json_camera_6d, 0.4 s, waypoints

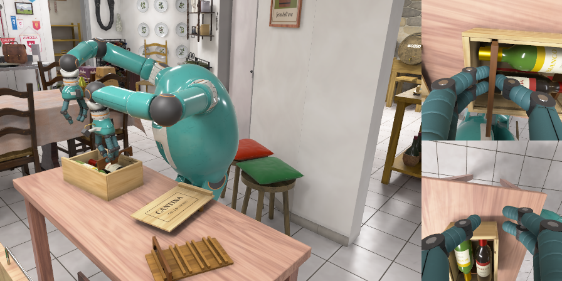R -573 -90 1457, -2 94 34, 55 -27 79, 28, tips 0 -23 146, 12 22 146, -12 22 147. L -363 59 1218, 6 93 36, -81 -17 56, 3, tips 0 11 145, 12 -9 146, -12 -9 146. Base. Camera 1441, 3 -95 -33
{"right": {"position": [-0.573, -0.090, 1.457], "rotation": [-0.834, -0.205, 0.512, 0.551, -0.272, 0.789], "gripper": 0.028, "thumb": [0.000, -0.023, 0.146], "index": [0.012, 0.022, 0.146], "middle": [-0.012, 0.022, 0.147]}, "left": {"position": [-0.363, 0.059, 1.218], "rotation": [-0.578, 0.329, -0.747, -0.814, -0.168, 0.556], "gripper": 0.003, "thumb": [0.000, 0.011, 0.145], "index": [0.012, -0.009, 0.146], "middle": [-0.012, -0.009, 0.146]}, "base": [0.000, 0.000, 0.000]}

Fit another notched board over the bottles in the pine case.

{"right": {"position": [-0.573, -0.091, 1.457], "rotation": [-0.834, -0.205, 0.512, 0.551, -0.272, 0.789], "gripper": 0.029, "thumb": [0.000, -0.023, 0.146], "index": [0.012, 0.022, 0.146], "middle": [-0.012, 0.022, 0.147]}, "left": {"position": [-0.362, 0.066, 1.219], "rotation": [-0.572, 0.326, -0.753, -0.819, -0.165, 0.550], "gripper": 0.000, "thumb": [0.000, 0.002, 0.140], "index": [0.012, -0.001, 0.143], "middle": [-0.012, -0.003, 0.143]}, "base": [0.000, 0.000, 0.000]}
